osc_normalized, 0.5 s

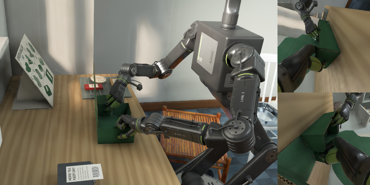R 509 -100 46, 66 0 -75, 0 100 0, 0, tips 17 39 123, 24 52 125, 6 49 125, -10 43 56, -22 42 51. L 487 122 39, 60 -18 -78, 1 97 -22, 4, tips 15 -46 120, 23 -63 123, 6 -66 123, -10 -44 58, -22 -42 51. Base. Camera 700 1160 739, -24 -87 -42, -97 23 7

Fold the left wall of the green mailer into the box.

[0.000, 0.000, 0.000, 0.000, 0.000, 0.000, 0.99, -0.007, -0.001, 0.000, 0.000, 0.000, 0.000, 0.000, 0.000, 0.000, 0.000, 0.000, 0.000, 0.000, 0.000, 0.000, 0.003, 0.000, -0.036, 0.000, 0.000, 0.000, 1.00, -0.021, 0.119, 0.089, 0.005, -0.074, 0.022, 0.003, -0.067, 0.028, 0.000, 0.000, 0.000, 0.000, 0.000, 0.000, 0.000, 0.000, 0.000]
